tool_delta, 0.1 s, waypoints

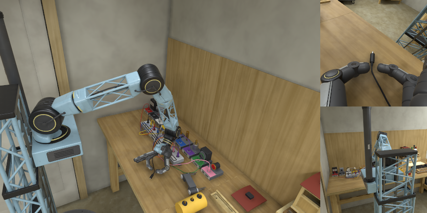R 5 950 939, -41 63 -66, -90 -17 40, 16, tips 0 -21 158, 30 125 157, 0 19 160, -30 124 157. Base. Camera 973, 2 47 88, 100 -5 0

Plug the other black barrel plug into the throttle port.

R489498510500500500501t500500500i500500500m500500500r500499501 B500500500
